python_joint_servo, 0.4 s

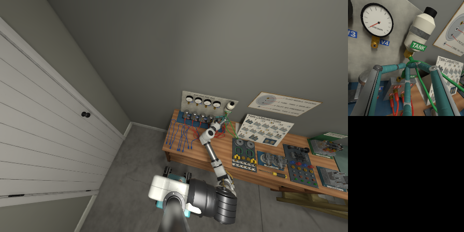R joints 15 23 -35 96 -44 -65 172, 699 -302 215, 85 -46 -25, -49 -87 -7, 2, tips 0 -7 200, 7 6 199, 0 6 198. Torso joints 535. Base. Camera 39 9 1184, 49 13 -86, 25 -97 0
arm.servo_j([0.267, 0.408, -0.615, 1.680, -0.767, -1.141, 2.995])
arm.gripper.move(0.002)
arm.move_thumb(0.000, -0.007, 0.200)
arm.move_index(0.007, 0.006, 0.199)
arm.move_middle(0.000, 0.006, 0.198)
torso.move(0.535)
base.move(0.000, 0.000, 0.000)

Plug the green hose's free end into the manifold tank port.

arm.servo_j([0.260, 0.396, -0.593, 1.671, -0.776, -1.119, 2.986])
arm.gripper.move(0.035)
arm.move_thumb(0.000, 0.020, 0.188)
arm.move_index(-0.022, -0.012, 0.183)
arm.move_middle(0.023, -0.013, 0.183)
